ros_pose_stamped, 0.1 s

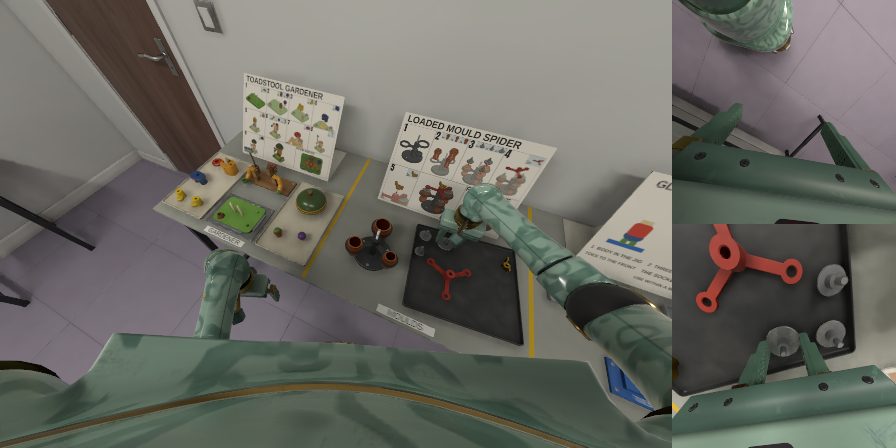R 475 -333 30, 1 1 -100, 37 93 1, 42. L 278 244 4, 0 0 -100, 0 100 0, 110. Base. Camera 107 4 659, 55 3 -83, 5 -100 0
right_pose: {position: {x: 0.4752, y: -0.3329, z: 0.0298}, orientation: {x: 0.187, y: 0.982, z: 0.004, w: 0.003}}
right_gripper: {position: 0.0416}
left_pose: {position: {x: 0.2777, y: 0.2440, z: 0.0039}, orientation: {x: 0.000, y: -1.000, z: 0.000, w: 0.000}}
left_gripper: {position: 0.1100}
base: {forward: 0.0000, left: 0.0000, turn_left: 0.000}

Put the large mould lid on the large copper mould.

right_pose: {position: {x: 0.4755, y: -0.3329, z: 0.0294}, orientation: {x: 0.191, y: 0.982, z: 0.004, w: 0.002}}
right_gripper: {position: 0.0016}
